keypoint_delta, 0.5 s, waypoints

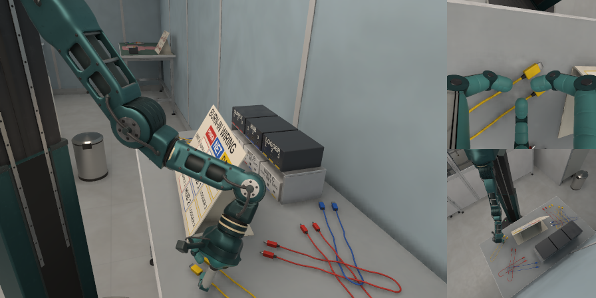R -23 563 529, -32 91 26, 21 -20 96, 28, tips 0 -22 136, 19 11 137, -19 11 137. Base. Camera 596, 1 42 91, 100 -3 0

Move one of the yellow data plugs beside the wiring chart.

R471532526501501501510499507t500500500i500500500m500500500 B500500500
